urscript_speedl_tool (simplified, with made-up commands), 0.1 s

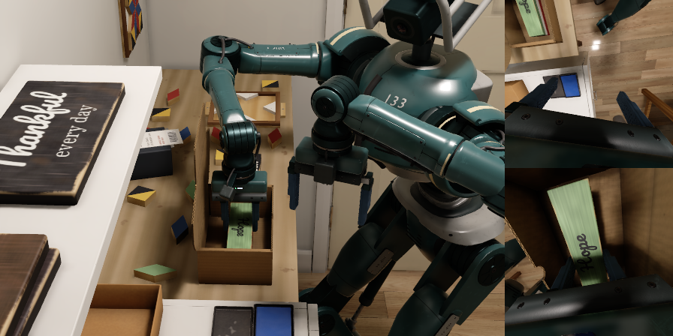R -24 925 1286, 1 100 0, -100 1 3, 49. L 130 727 1057, 0 100 0, 93 0 -37, 110. Base. Camera 978, 0 52 85, 100 0 0

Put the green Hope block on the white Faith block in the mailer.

right: speedl(in_tool([0.000, 0.000, 0.000, -0.01, -0.03, 0.00]), a=5)
right: rq_move(107)
left: speedl(in_tool([0.000, 0.000, 0.000, 0.00, 0.00, 0.00]), a=5)
left: rq_move(0)
set_base([0.000, 0.000, 0.00])
